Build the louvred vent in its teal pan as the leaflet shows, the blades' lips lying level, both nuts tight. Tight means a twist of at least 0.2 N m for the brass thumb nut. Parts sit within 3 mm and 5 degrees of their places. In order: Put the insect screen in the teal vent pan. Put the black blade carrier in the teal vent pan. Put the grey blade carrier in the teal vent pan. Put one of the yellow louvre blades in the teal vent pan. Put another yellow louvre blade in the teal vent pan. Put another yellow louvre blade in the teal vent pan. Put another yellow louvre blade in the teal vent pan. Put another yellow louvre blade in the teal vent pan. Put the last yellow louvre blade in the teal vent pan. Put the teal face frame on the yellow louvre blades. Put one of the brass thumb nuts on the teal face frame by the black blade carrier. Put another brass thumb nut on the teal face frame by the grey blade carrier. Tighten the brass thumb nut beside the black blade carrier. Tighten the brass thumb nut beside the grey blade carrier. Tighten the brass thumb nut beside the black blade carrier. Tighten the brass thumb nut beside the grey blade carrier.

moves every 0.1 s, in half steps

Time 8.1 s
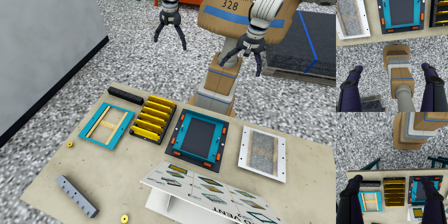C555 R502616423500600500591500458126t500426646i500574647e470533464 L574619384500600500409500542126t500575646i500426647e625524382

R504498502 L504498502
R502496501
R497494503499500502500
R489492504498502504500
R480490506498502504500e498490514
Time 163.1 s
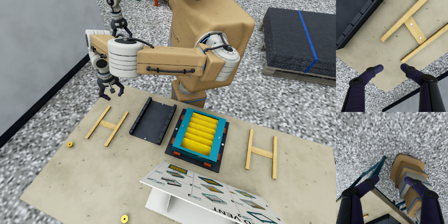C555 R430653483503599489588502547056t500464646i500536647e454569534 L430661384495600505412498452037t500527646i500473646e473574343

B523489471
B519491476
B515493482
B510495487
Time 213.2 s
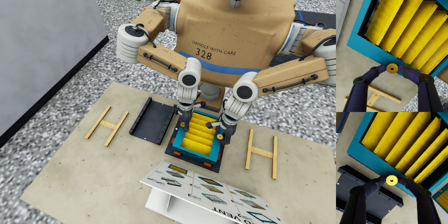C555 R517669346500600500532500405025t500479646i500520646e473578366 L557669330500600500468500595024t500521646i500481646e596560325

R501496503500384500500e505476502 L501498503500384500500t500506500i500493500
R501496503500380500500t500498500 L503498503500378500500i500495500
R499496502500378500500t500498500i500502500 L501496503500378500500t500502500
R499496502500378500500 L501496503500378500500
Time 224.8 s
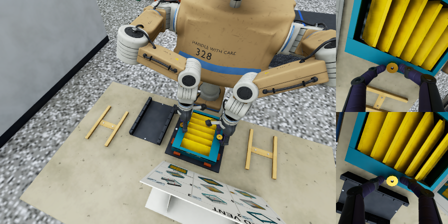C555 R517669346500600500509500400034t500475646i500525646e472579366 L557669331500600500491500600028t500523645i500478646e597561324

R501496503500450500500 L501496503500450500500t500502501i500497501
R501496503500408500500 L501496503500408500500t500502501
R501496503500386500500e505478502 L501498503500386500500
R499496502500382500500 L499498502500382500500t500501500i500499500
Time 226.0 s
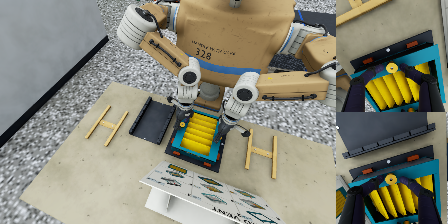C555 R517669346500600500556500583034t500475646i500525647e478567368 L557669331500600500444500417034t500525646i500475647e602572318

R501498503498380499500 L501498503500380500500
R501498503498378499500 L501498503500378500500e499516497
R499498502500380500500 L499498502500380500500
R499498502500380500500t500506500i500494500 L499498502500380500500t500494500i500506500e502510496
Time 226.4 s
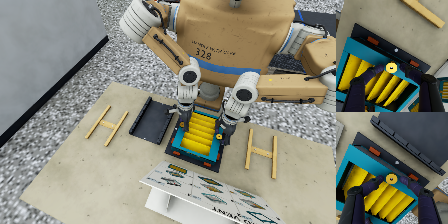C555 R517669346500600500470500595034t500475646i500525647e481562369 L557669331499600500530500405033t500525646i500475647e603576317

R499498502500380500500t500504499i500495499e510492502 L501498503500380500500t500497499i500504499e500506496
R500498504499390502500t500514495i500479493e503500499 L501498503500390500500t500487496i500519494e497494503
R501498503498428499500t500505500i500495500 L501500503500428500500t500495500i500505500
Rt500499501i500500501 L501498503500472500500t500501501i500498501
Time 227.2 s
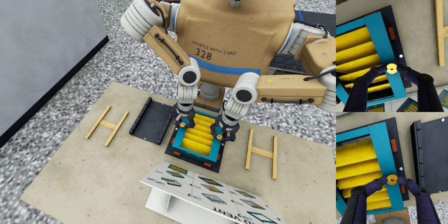C555 R517669346500600500422500562017t500483645i500517645e482561369 L557670331500600500579500438017t500517644i500483645e602576317

R502496501499572502500t500529485i500458473 L502496501500572500500t500471484i500541474e495482506
R502496501499588502500 L501496503500588500500t500472485
R501496503500588500500 L501496503500588500500
R499498502500468500500t500529484 L501498503500466500500
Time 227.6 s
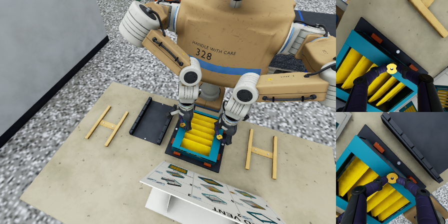C555 R518669347501600500463500593015t500484645i500516645e480565368 L557670331499600500536501407017t500517644i500483645e602572318

hold
R492498499499466502500
hold
hold
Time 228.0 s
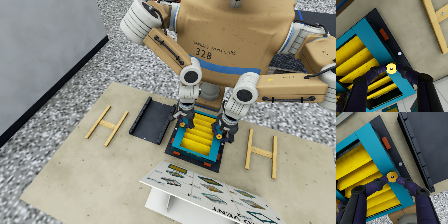C555 R518670347501600501439500579014t500485644i500516645e481564368 L557670331499600500562501421017t500516644i500483645e602574318

R499498502500500500500
hold
hold
Rt500519489i500470480
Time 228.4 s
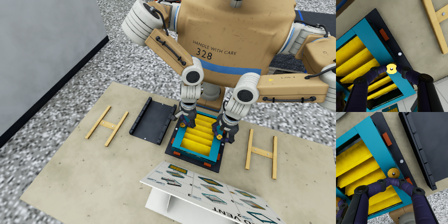C555 R520670348502600501439500579000t500494640i500501639e482564368 L557670331499600500562501421017t500516644i500483645e602574318

Rt500520489i500474483
R481496494t500520490i500474484 L501498503499506497500
R478498490497500503500t500510495i500487493 L501496503499528497500
R474498488496500505500t500492501i500511503 L499496502501550498500
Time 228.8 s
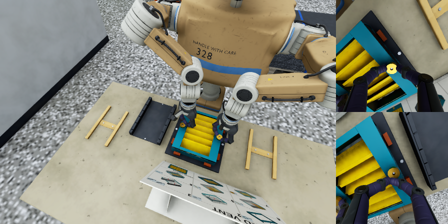C555 R520669348502600501438500579000t500491643i500501640e481564368 L557670331500600500551500414017t500516644i500483645e601574318

Rt500480503i500527507 L500496500501562498500
R474494488t500481503i500531507 L502496501501566498500
R471476491i500534507 L501496503498566499500
R459460499i500536506 L501496503498568499500
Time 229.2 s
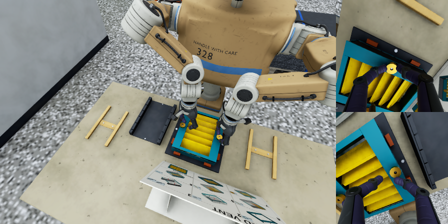C555 R521668347502600501438501579023t500472646i500512643e481563369 L557670331500600500512500401017t500516644i500483645e601572319

R437452509498500505500t500499500i500533504 L501496503498568499500e500482504
R440454526i500509501 L499494502500570500500
R451466526t500501500i500493500 L501494503500568500500
R466480517i500488500 L501494503500568500500
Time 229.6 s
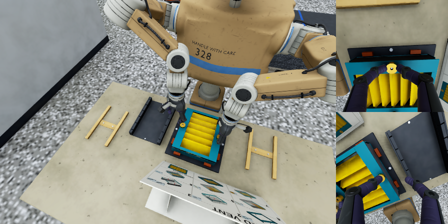C555 R507659350500600499438501579047t500471646i500535647e471555375 L557670330501600500458501409017t500517644i500483645e600570319

R481490509i500491499 L501494503500570500500
Rt500501500i500494499 L501494503500570500500
L501494503499568502500
L502494501499568502500e497484507
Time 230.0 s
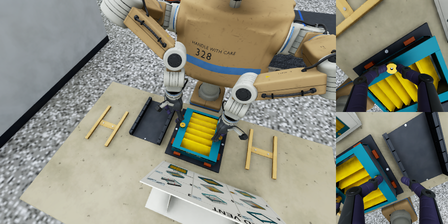C555 R505658351500600500438500579039t500472646i500527646e469554376 L557670330500600500419500441017t500517644i500483645e599568320

L502494501500568500500
L501494503500566500500
L501494503500550500500
L502496501500532500500
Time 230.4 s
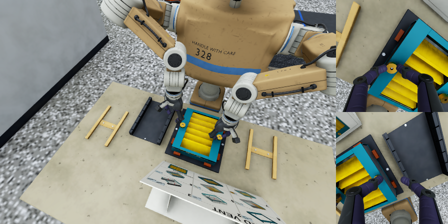C555 R505658351500600500438500579038t500472646i500527646e469554376 L557670330500600500403500475018t500517644i500483645e598565322

L501498503500494500500
hold
hold
hold
hold
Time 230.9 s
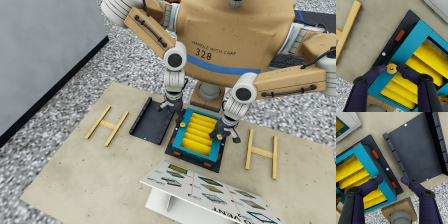C555 R505658351500600500438500579038t500472646i500527646e469554376 L557670330500600500404501472017t500517644i500483645e598566321

R501476503 Lt500480490i500531484
R496456505t500494500i500506500 L502494501t500494498i500510497
R472448518t500489500i500511500 L501480503t500501500i500499500
R447452531 L504462502
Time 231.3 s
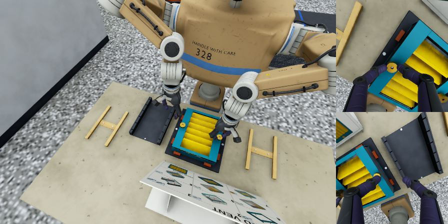C555 R501650353500600499438501579052t500465646i500533646e466550381 L557667330500600500404500473019t500518645i500482646e599565322

R427460539 L516442498t500502499i500498499
R424472542 L531434494t500511501i500489501
R438482536 L554434487t500519501i500481501
R458488525e472492533 L572438482i500483501
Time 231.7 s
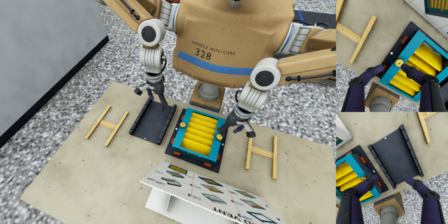C555 R486645360501600499438501579059t500462646i500537646e453546393 L565654328500600500404500473045t500531645i500470646e609556323

R482492511 L574446483t500510501
L566454486e569468513
L551464488t500502500
R501498503 L534474493t500501500
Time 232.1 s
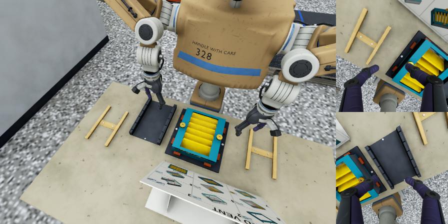C555 R485644361500600500438500579059t500462646i500538646e452545396 L577645325500600500404500473058t500538646i500463646e625549325

L516486498
hold
hold
hold
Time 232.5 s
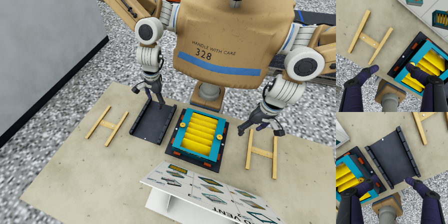C555 R485645361500600500438500579059t500462646i500538646e452545395 L578644325500600500404500473059t500539646i500463646e627548326

R520506494t500506500i500494500
R543518482t500512500i500488500
R569530470t500512500i500488500
R585538462t500508498i500488498
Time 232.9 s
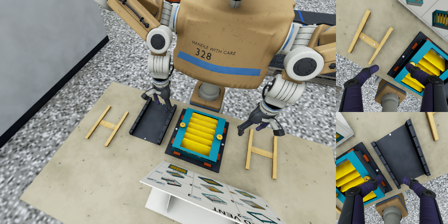C555 R495650356500600500438500579038t500473646i500527646e458548387 L578644325501600500404501473059t500539646i500463646e627548326

R596542458t500503500i500497500
R599546457t500510497i500486496e590540431
R586544464t500499501i500501501
R562540475t500498501
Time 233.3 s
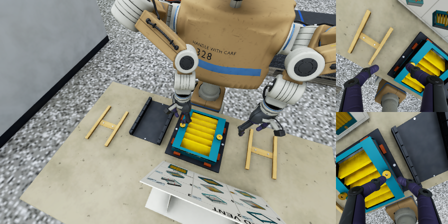C555 R515660347499600501438499579026t500477645i500520645e476555373 L579645325500600500404500473059t500539646i500463646e627548326

R532536488
R508536497
R499534502
R498528504t500506500i500494500
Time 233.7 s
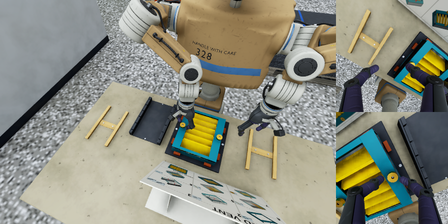C555 R517668346500600500438500579033t500475646i500524646e480562369 L579644325500600500404501473059t500539646i500463646e627548326

R498516504t500503499i500496499
Rt500514495i500480493
Rt500505500i500496500
Rt500502501i500502501
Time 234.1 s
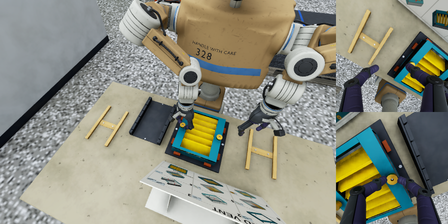C555 R517669346500600500438500579021t500482645i500519646e480564368 L579644325500600500404500473059t500539646i500463646e627548326

Rt500507498i500486495
Rt500519491i500468484
Rt500528484i500456472
hold
Rt500528484i500457473
hold
Rt500528485
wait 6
R498496504500524500500
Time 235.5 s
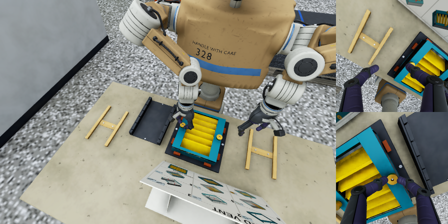C555 R517669346500600500438500578017t500484644i500518645e480564368 L579644325500600500404500473059t500539646i500463646e627548326

R498496504500548500500
R499496502500556500500
R497496501500558500500
R494496499499560502500e494506499
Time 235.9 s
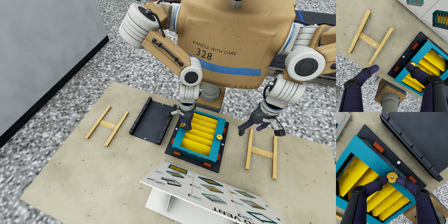C555 R518669347500600500470500596014t500484644i500515645e479566368 L579644325500600500404500473059t500539646i500463646e627548326

R491496500499558502500
R489496500499558502500i500461474
R482496501499560502500
R477496503499560502500t500524487i500466478
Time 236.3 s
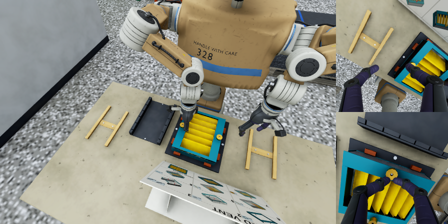C555 R520669346502600500512500599004t500489643i500509643e478568367 L579645325500600500404500473059t500539646i500463646e627548326

R476496505500558504500t500521489i500469481
R475498506502558505500t500518490i500472483
R474500510502558505500t500513495i500479489e496506498
R473502512502560505500t500509497i500485493e496506498
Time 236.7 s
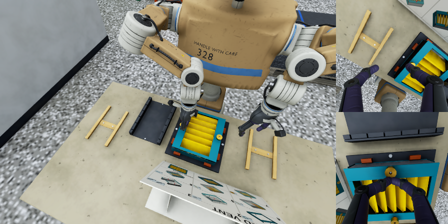C555 R520668345502600499551499586000t500494642i500504641e476570367 L579645324500600500404500473059t500539646i500463646e626548326

R472502514502560505500t500506498i500489495e496510498
R473502516502558505500t500503499i500492497e496512498
R474502519504558506500t500499501i500499500e499512497
R476504520505558504500t500497502i500500501e499512497
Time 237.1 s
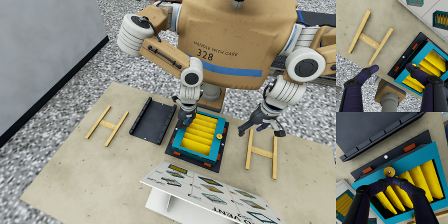C555 R520668344502600498581499558000t500495642i500506643e475572367 L579645324500600500404500473059t500539646i500463646e626548326

R476504520505558504500t500489505i500509504
R477504522505542504500t500486505i500507503
R478504525506522505500t500483506
Rt500481506
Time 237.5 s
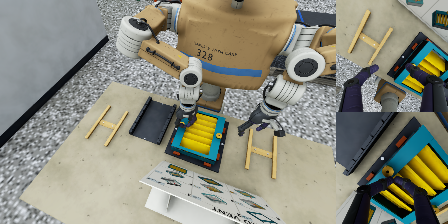C555 R519668343502600498595499532000t500496642i500513646e474573367 L579645324500600500404500473059t500539646i500463646e626548326

Rt500478507
R498498505500500500500t500476507
Rt500475507
Rt500475507
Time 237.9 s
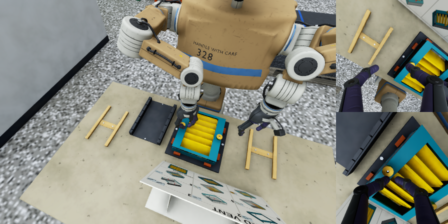C555 R519667344502600497595499531017t500480647i500514647e474573367 L578644325500600500404500473059t500539646i500463646e626548326

hold
Rt500508499
Rt500504497i500511500
Rt500501497i500513500
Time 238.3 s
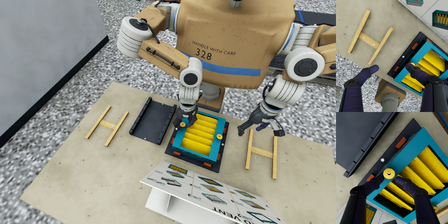C555 R519668344502600498595499531023t500476648i500515647e475573367 L579645325500600500404500473059t500539646i500463646e627548326

hold
Rt500498499
hold
hold
Rt500501500
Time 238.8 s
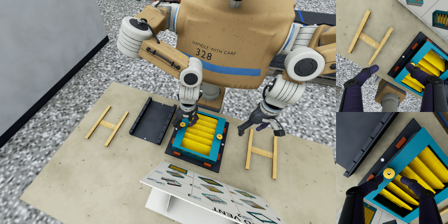C555 R519668344502600498595499532038t500472646i500527647e475573367 L579644325500600500404500473059t500539646i500463646e627548326

R495500506502500501500
R491502511501500503500i500499500
R488504512503500503500
R491502511503500503500
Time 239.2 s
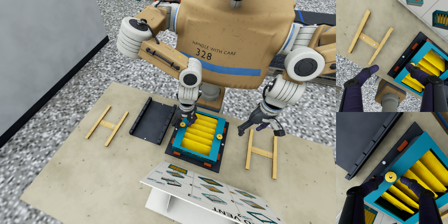C555 R517669345500600500595500531036t500473646i500526647e475574367 L579644325500600500404500473059t500539646i500463646e627548326

R495500506
hold
hold
R498498505t500502500i500498500
R494498508t500505499i500494499
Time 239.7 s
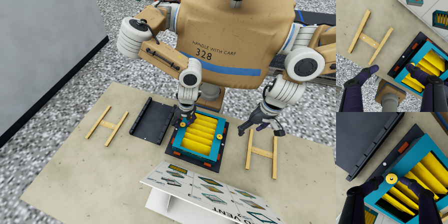C555 R517669346500600500595500532034t500474646i500525647e475574367 L579644325500600500404500473059t500539646i500463646e627548326

Rt500505500i500495500
Rt500505499i500496499
Rt500511497i500484495
Rt500504500i500496500
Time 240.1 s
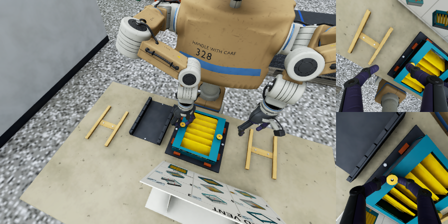C555 R517669346500600500595500531022t500481645i500519646e474574367 L579644325500600500404500473059t500539646i500463646e627548326

Rt500502500i500497500
Rt500511496i500484494
Rt500520491i500471486
Rt500523489i500467482
Rt500523489i500467482
Ri500467483
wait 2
R498496504500506500500
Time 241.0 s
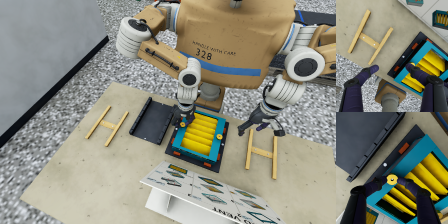C555 R517669346500600500595500531019t500482645i500518645e474574367 L579644325500600500404500473059t500539646i500463646e627548326

R498496504500512500500
R498496504500514500500
R498496504500514500500
R498496504500514500500
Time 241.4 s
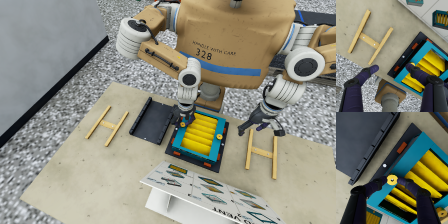C555 R516669346500600500598500522018t500483645i500518645e474574367 L579644325500600500404500473059t500539646i500463646e627548326

R499496502500514500500t500520491i500470485
R499496502498514499500t500514495i500479492
R498496504498514499500t500509497i500485495
R498498504500514500500t500512496i500482493
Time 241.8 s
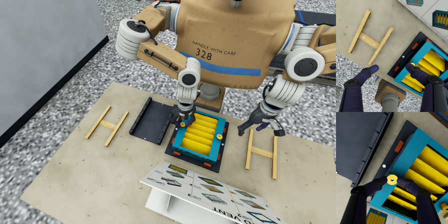C555 R516669346500600500599500512019t500482645i500518646e473575367 L579644325500600500404500473059t500539646i500463646e627548326

R499498502500514500500t500514494i500478490
R499498502500514500500t500517493i500474488
R498498504500516500500t500519491i500471486
R498498504500516500500t500521490i500469484
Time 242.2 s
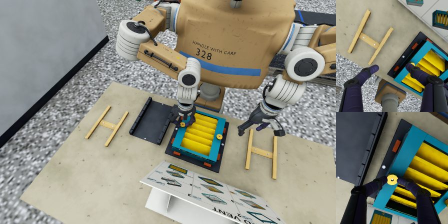C555 R516669346500600500600500501018t500483645i500518646e473576367 L579644325500600500404500473059t500539646i500463646e627548326

R499498502500514500500t500522490i500467483
R499496502500514500500
R501496503500514500500
R499498502500512500500
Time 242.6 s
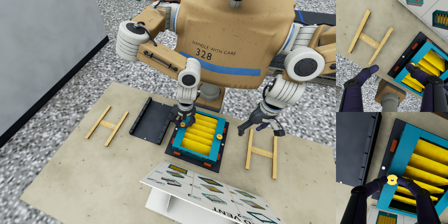C555 R516669346500600500600500492018t500483645i500517645e473576367 L579644325500600500404500473059t500539646i500463646e627548326

R498498504500508500500
R498496504500506500500
R498498504500506500500
R499498502498506499500
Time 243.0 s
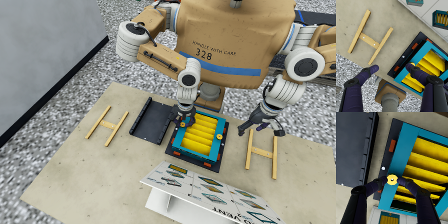C555 R516669346500600501599500487018t500483645i500517646e473577367 L579645325500600500404500473059t500539646i500463646e627548326

R499496502498506499500
R498498504500506500500
R498498504500506500500
R501498503500506500500
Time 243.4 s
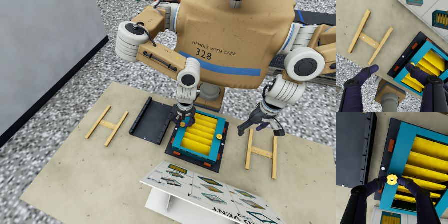C555 R516669346500600500599500484018t500483645i500517646e472577367 L579644325500600500404500473059t500539646i500463646e627548326

R499498502500508500500
R498498504500500500500
hold
hold
